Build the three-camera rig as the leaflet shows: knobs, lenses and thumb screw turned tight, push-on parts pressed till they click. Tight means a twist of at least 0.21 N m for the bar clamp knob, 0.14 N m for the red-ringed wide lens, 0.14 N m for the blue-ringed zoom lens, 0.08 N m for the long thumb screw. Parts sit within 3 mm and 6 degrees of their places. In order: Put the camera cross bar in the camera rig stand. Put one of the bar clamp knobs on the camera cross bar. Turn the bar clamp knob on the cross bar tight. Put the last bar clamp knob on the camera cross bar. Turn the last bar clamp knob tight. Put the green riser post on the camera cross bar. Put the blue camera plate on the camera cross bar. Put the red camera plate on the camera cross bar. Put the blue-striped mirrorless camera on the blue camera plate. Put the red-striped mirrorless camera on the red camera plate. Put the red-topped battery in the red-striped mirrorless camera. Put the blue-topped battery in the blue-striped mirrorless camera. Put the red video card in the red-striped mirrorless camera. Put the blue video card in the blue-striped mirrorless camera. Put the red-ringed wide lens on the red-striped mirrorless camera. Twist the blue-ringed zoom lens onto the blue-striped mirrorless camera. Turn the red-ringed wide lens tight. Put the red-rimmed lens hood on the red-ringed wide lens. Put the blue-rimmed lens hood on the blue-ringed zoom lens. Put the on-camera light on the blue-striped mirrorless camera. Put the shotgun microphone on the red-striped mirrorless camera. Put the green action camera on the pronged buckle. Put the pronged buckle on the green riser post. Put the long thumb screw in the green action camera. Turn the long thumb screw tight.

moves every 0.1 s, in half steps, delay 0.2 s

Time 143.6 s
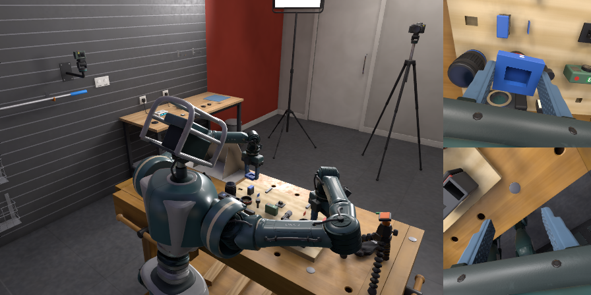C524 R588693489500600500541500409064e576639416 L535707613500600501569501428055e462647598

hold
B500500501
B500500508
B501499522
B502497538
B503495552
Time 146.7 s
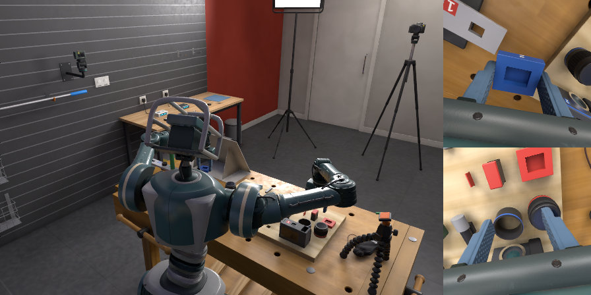C524 R608717553499600499578500437064e599648480 L473706633499600500594501466055e415647587

R557560511
R531544509
R512526504
R500512502
hold
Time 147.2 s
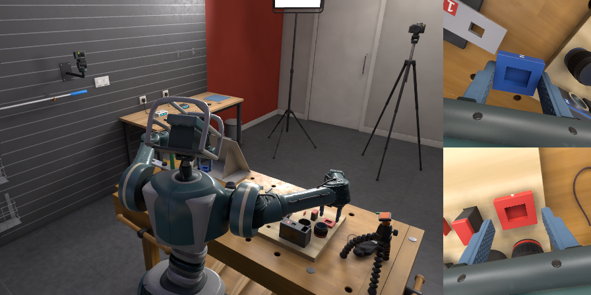C524 R623732556500600499578500437064e598654489 L473706633499600500594501466055e415647587

R500500500
hold
R500502500
R498514500
R498528498
R500532498
R500526500
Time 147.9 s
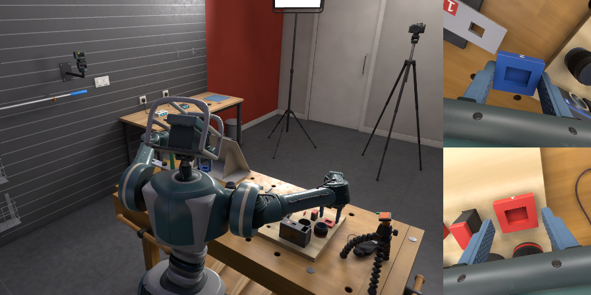C524 R622734556500600500578500437064e598655490 L473706633499600500594501466055e415647587

R500514500
hold
R500500500
R500500500500500500460
R500500500500500500460
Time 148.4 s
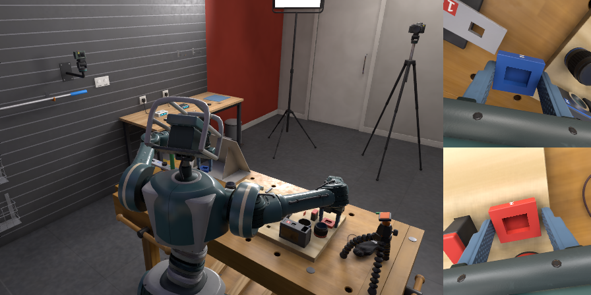C524 R622739556500600500578500437064e598657491 L473706633499600500594501466055e415647587

R500500500500500500460
R500500500500500500460
R500500500500500500490
R500500500500500500490
R500500500500500500490
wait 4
R500488500
R500470500
R500446500
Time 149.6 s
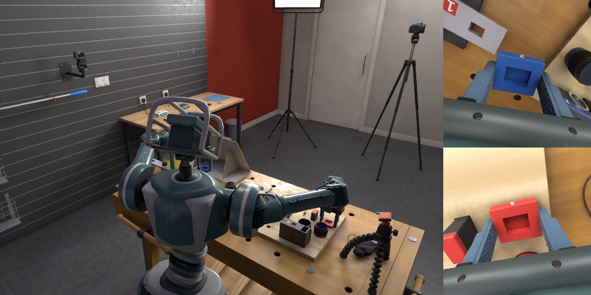C524 R622739556500600500578500437055e598657491 L473706633499600500594501466055e415647587

R500430500
R500420502
R500418502
R495422503e498468498
R488430510498498500500
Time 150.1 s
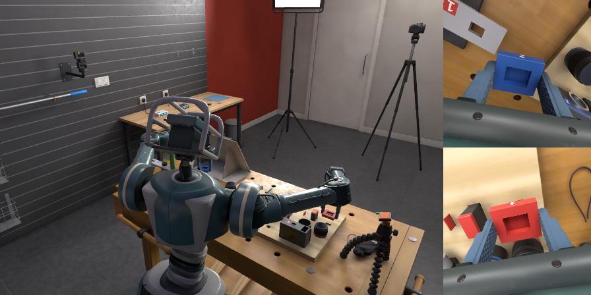C524 R622725556500600500578500437055e598652488 L473706633499600500594501466055e415647587

R465452531498494500500
R443472551500490500500
R424488569500488500500
R417498574500486500500
R412500577500486500500
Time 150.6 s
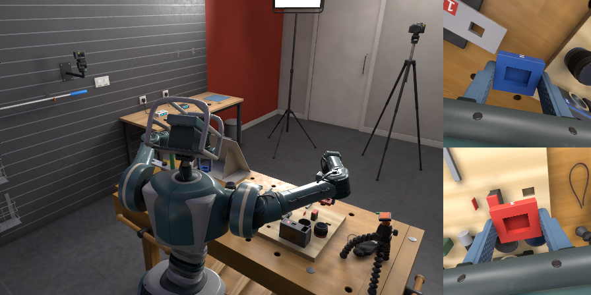C524 R616710562500600500580499440055e597646490 L473706633499600500594501466055e415647587

R414500577500486500500
R414500577500486500500e462494573
R416500578502486500500e456492572
R414500577502486500500
R412500577500486500500
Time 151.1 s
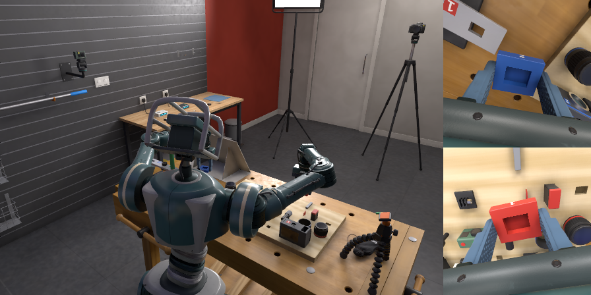C524 R594710581501600499587499450055e589645508 L473706633499600500594501466055e415647587

R412500577500486500500
R417500574502488500500
R429500563502488500500
R443498550502490500500
R467500529
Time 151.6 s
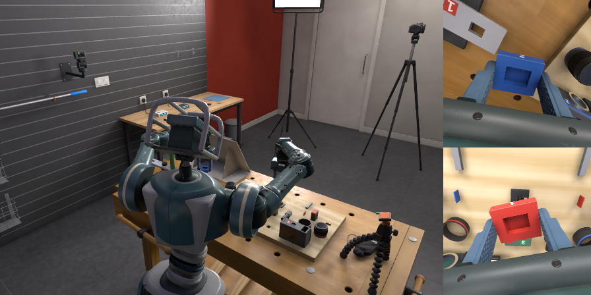C524 R571710601501600499592499461055e573646527 L473706633499600500594501466055e415647587

R488500512
R500498502500500500500
hold
R500500500
hold
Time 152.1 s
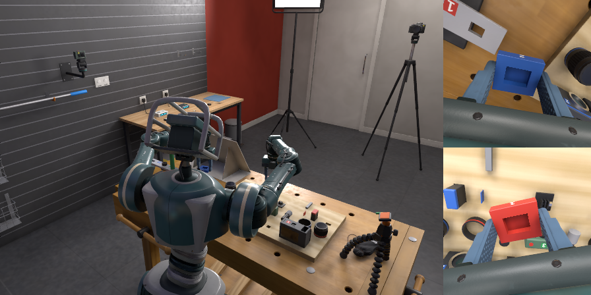C524 R563710608501600500594499466055e565648534 L473706633499600500594501466055e415647587

L500500498
L498508486
L497518471
L496530453
L497536445
L497528457
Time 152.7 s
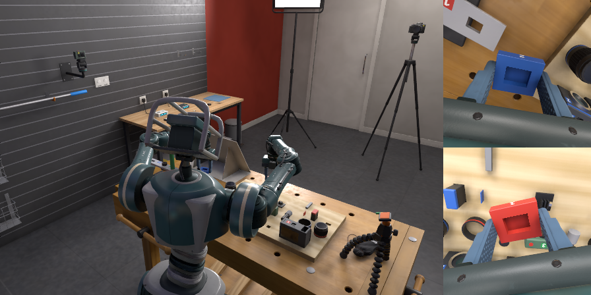C524 R563710608501600500594499466055e565648534 L473708630499600500594501466055e413647587

L498514475
hold
hold
hold
B499501499
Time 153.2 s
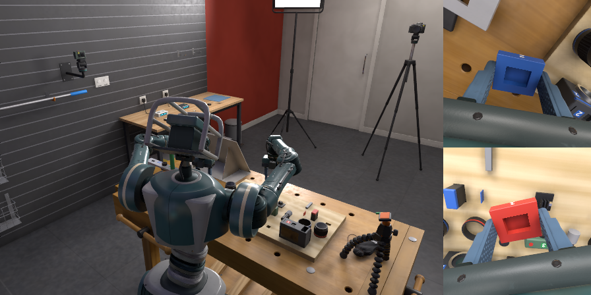C524 R563710608501600500594499466055e565648534 L472714621499600500594501466055e407648587

B498506497
B496512494
B494519490
B491524487
B489529485
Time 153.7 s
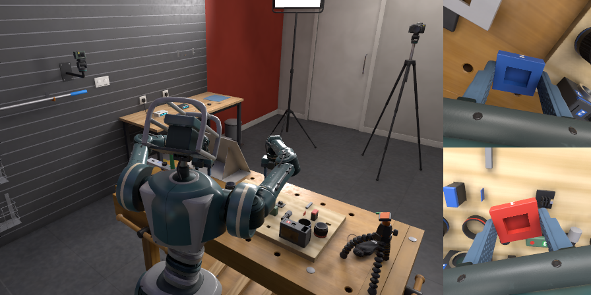C524 R562710607500600500593499464055e563648533 L471714621499600500594501465055e406648587

B488532483
B488535482
B487537481
B487538481
B487537481
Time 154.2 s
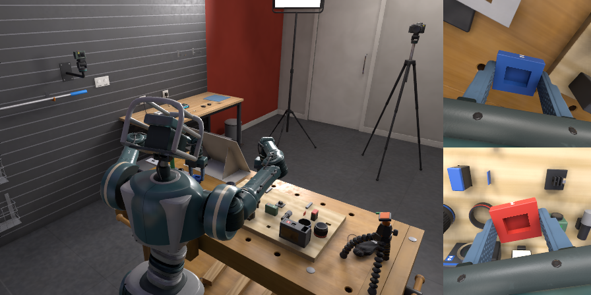C524 R552710602501600500591499459055e550648528 L462714621499600500591501460055e396648591

B488533483
B489531484
B491526486
B492522488
B494516491
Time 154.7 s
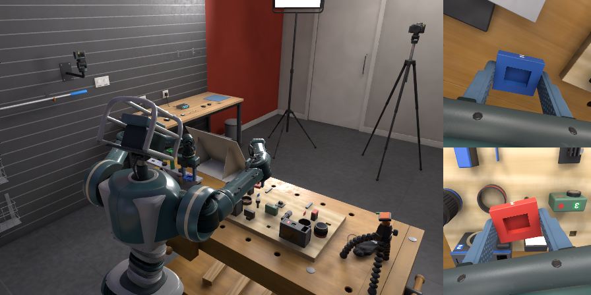C524 R540710596501600500588499453055e531648523 L451714622499600500588501453055e383648597

B497509495
hold
B500502500
B500504499
B500508499
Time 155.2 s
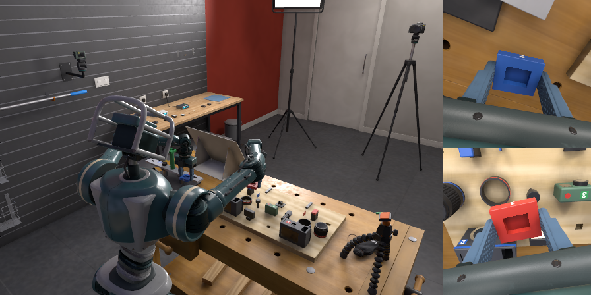C524 R537710595501600500587499451055e527648521 L449714623499600500588501452055e380648598

B500511498
B500514498
B500517497
B501520496
B501522495
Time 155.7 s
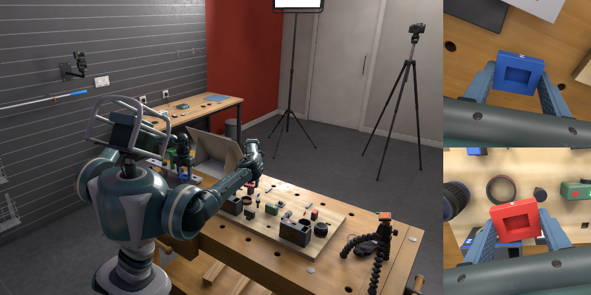C524 R534710597500600500587499451055e523648523 L446714625499600500587501451055e377648601

B501524495
B501526495
B501529495
B501531495
B501534494
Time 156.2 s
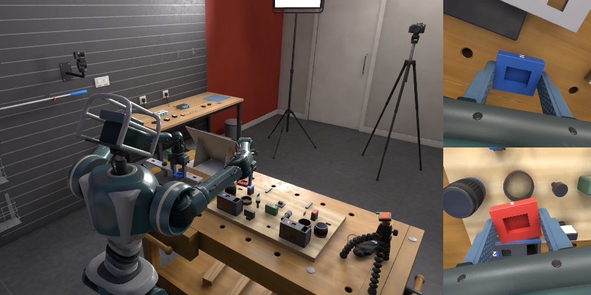C524 R525710602501600500586499449055e514648528 L438714631499600500586501450055e369648608

B502535493
B502536493
B501537493
B501539493
B502540493
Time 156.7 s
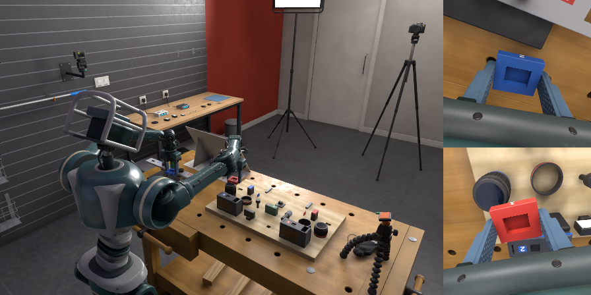C524 R513710609500600500585499447055e500648535 L426714640499600500585501448055e357648618

B502541492
B502541492
B501541492
B501541493
B501542492
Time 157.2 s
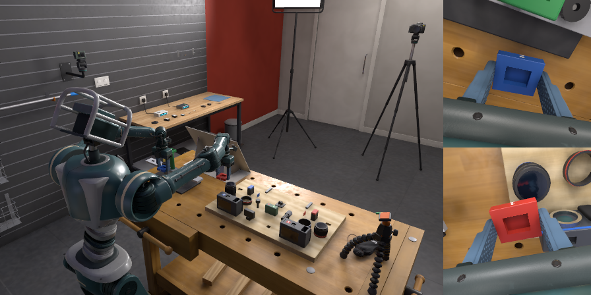C524 R498710618501600500584499445055e484648544 L412714652499600500584501445055e343648631

B502541492
B502541492
B502539493
B502539493
B501538493
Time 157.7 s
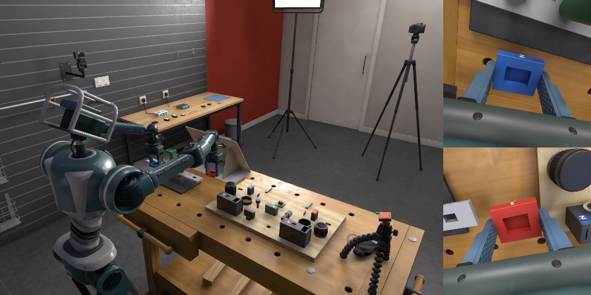C524 R484710627501600500582499443055e468648554 L399714663499600500582501443055e329648645

B501536493
B501535493
B502533494
B501531495
B501528495
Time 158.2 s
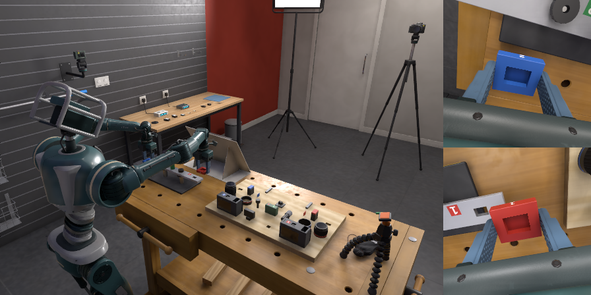C524 R471710635501600500581499441055e453648563 L387714674499600500581501441055e317648657

B501526495
B501524495
B501521496
B501518497
B501516497
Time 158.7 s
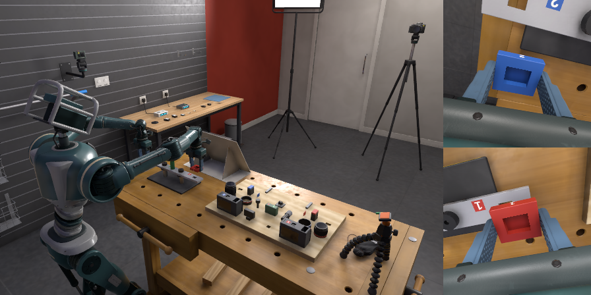C524 R462710642501600500579499439055e442648570 L379714682499600500580501440055e308648667

B500513497
B500510498
B500507499
B500504499
hold
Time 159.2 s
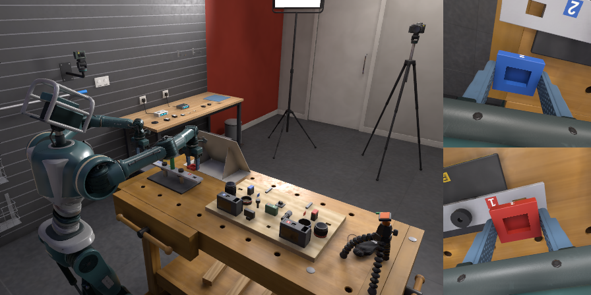C524 R458710646501600500579499439055e437648574 L375714686499600500579501439055e303648672

hold
R505514497 L514502512
R507532493 L530504527
R509550493 L551508549
R507552495 L563512561
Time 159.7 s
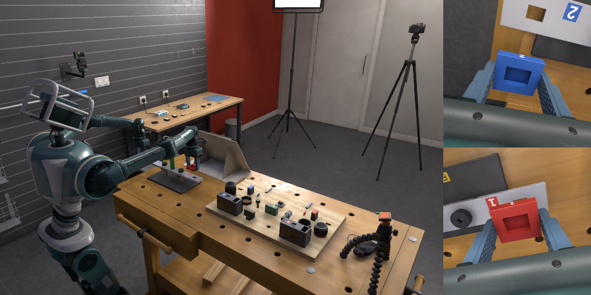C524 R458711645501600500579499438055e436648574 L376714688499600500579501439055e304649673

R504536499 L552524551
R502514500 L533534532
L516528517
L505514505
hold
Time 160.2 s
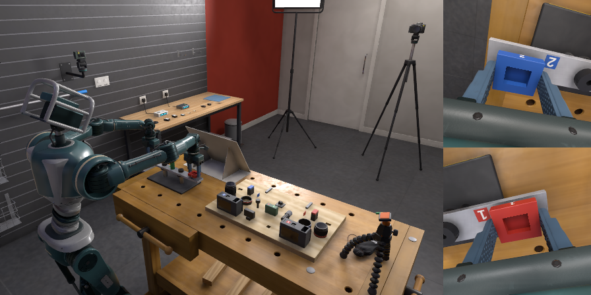C524 R459720645500600500579499438055e437653574 L388720700499600500579501439055e321655667

hold
hold
R500502500 L500502502
R500504498498500502500 L500506502
R500512498 L500512500
R498516500 L500516500
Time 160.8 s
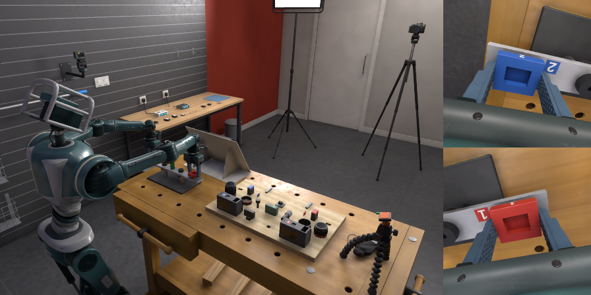C524 R459721645500600499579499438055e437653574 L388721700499600500579501439055e322656667

R500514500 L500514500
R500510500 L500512500
hold
hold
R500512500 L500512500
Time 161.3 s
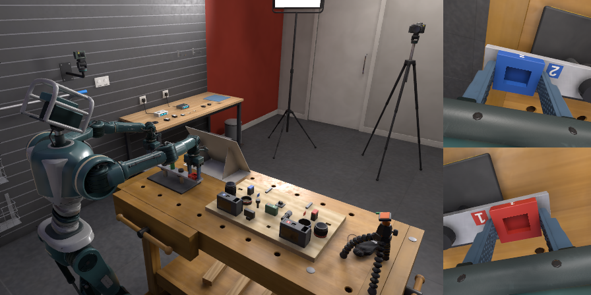C524 R459723644500600499579499438055e436655575 L388724700499600501579501439055e323658667

R500520500 L500522500
R500528500 L500528500
R500534500 L500536500
R500536500498498502500
R500532500 L500532500
R500518500 L500518500
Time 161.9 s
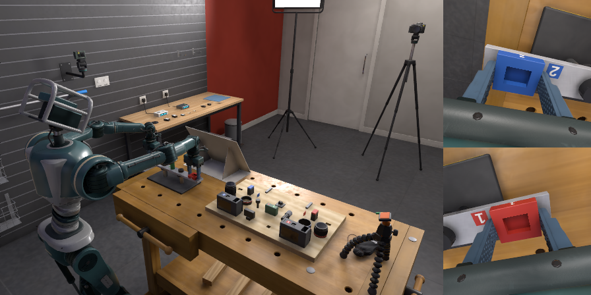C524 R459723644500600500579500438055e436656576 L388724700500600501579501439055e323658666

R500504500 L500504500
R500496500 L500498500
R500492500 L500492500
hold
hold
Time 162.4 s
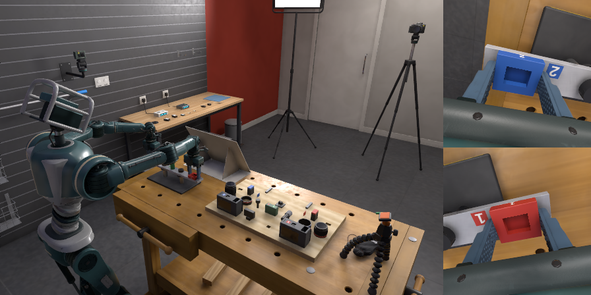C524 R459723644500600499579499438055e436655575 L388724700499600501579501439055e322658667

R500492500500498500515 L500492500498502500515
hold
hold
hold
R500494500 L500494500
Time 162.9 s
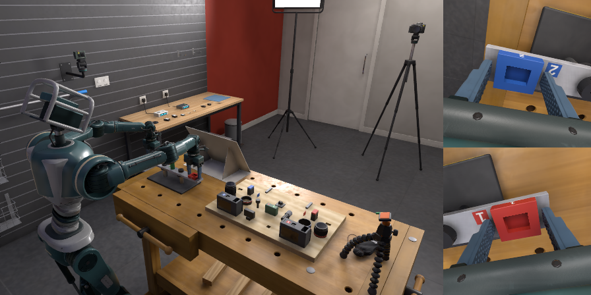C524 R459722644500600499579499439069e437655575 L388723700500600500579501439070e322657667

R500478500 L498478500
R503460492500492500504 L502460490500508500504
R511448480500474500500 L505450472500526500500
R523454459500446500500 L511454445500554500500
R535470437500418500500 L515470417500582500500
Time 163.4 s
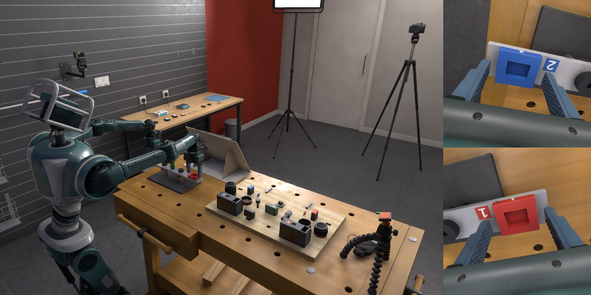C524 R459718644500600499581499441074e437652574 L388719699499600500578501437074e322655667

R541486422500400500500 L520484400500600500500
R544492418500394500500 L521490396500606500500
R543492420500392502500 L521490394500606500500
R543490420500392502500e524492425 L522490392500606502500e522486487
R539492425500398500500 L519492406500594502500
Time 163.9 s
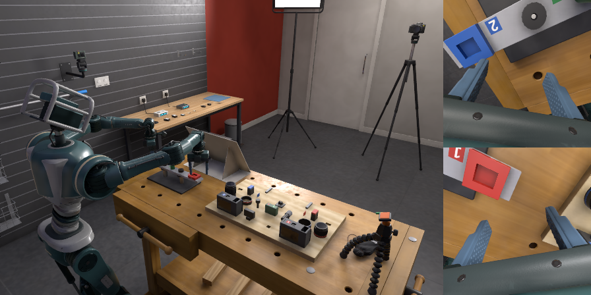C524 R468711628501600499600499509074e446648557 L393711679500600501516501401074e320650668

R535494433500410500500 L516494428498574500500
R526496454498436500500 L509496455498546500500
R512498478498466500500 L503498480498520500500
R503498492
L500500502500500500500
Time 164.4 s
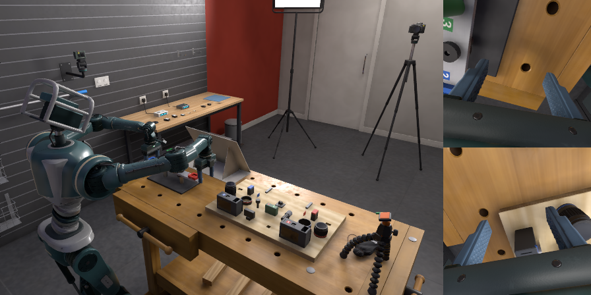C524 R478709610501600500561500579074e452647541 L398709658500600501445501416074e324648665

R500500500500500500500
hold
hold
hold
hold
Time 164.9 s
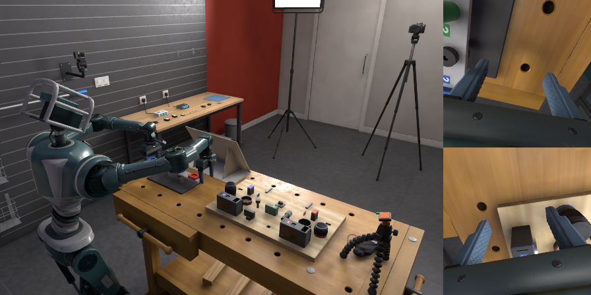C524 R478709610501600499557500582074e452647540 L398709657499600501443501418074e324648665

B500499500
B500496500
B500492499
B499488499
B499484499
B499481499
B499479499
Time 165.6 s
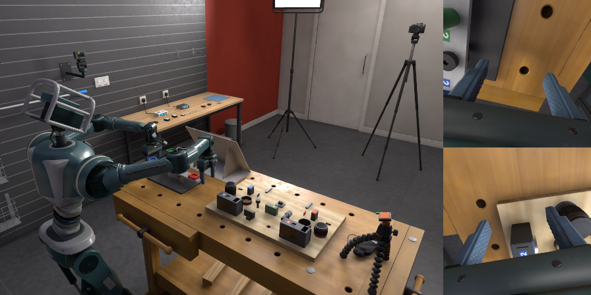C524 R480709608501600499557500582074e454647538 L400709655499600501443501418074e327648663

B499476499
B498473499
B498471499
B498469498
B499466498
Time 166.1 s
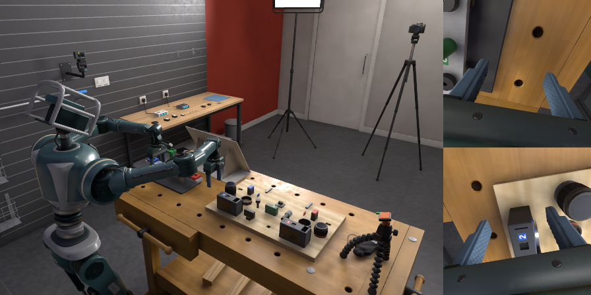C524 R489709599501600499557500582074e463647530 L409709647500600501443501418074e336648655

B498464498
B498462498
B498461498
B498461498
B498460498
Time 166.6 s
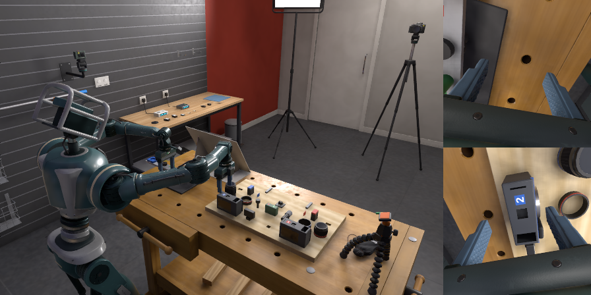C524 R503709586501600499558500582074e476647517 L423709634499600501442501418074e350648643

B498460498
B498459498
B497459498
B497459498
B498461498
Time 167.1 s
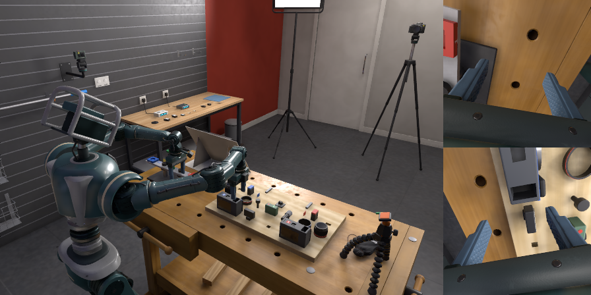C524 R519709570501600499558500581074e491647502 L440709620499600501442501419074e366648629

B498462498
B498463498
B498465498
B499467498
B499468499
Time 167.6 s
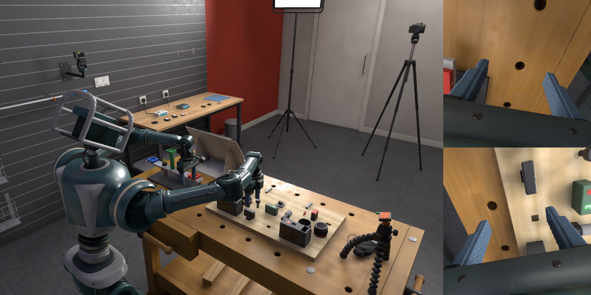C524 R534709555501600499559500581074e506647486 L455709605499600501441501419074e382648615

B498471499
B498474499
B499477499
B499479499
B499482499
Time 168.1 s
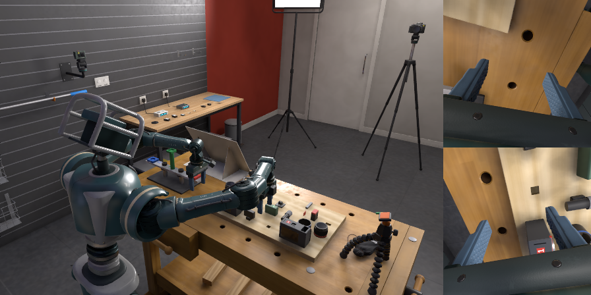C524 R546709543501600499559500580074e517647475 L467709593499600501441501419074e394648604

B499486499
B499489499
B500492499
hold
B502497500
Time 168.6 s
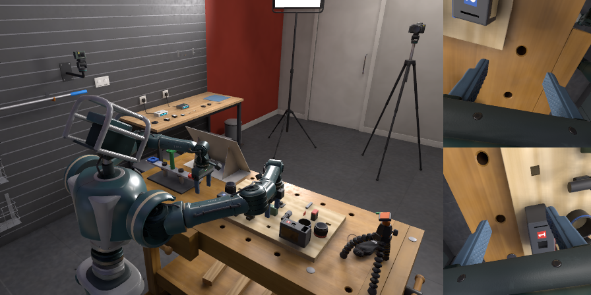C524 R552709537501600499560500580074e524647468 L474709587499600501440501420074e401648598

B506492498
B513483495
B519475493
B523470492
B523470492
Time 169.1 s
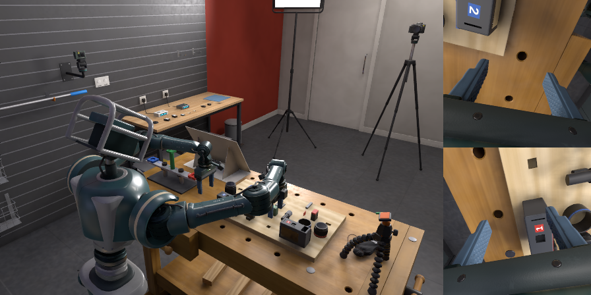C524 R557708535502600499560500580074e528647467 L479709586500600501440501420074e406648597

B521473492
B516480494
B509489497
hold
hold
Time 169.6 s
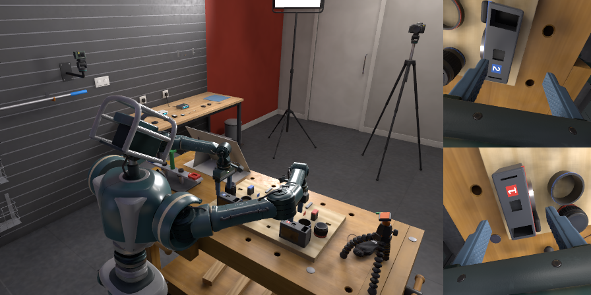C524 R577709529501600499563500578074e545647462 L500709582499600501438500422074e427648595

hold
hold
hold
hold
hold
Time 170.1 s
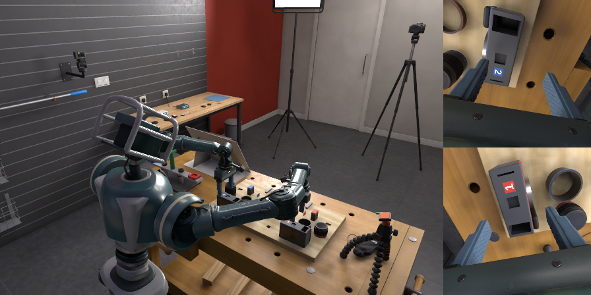C524 R577709529501600499563500578074e546647462 L501709582500600501438501422074e428648595

R498512500 L507510507
R498526502 L516524517
R498548502 L522546526
R500560502 L524560528
R498568500 L517568521
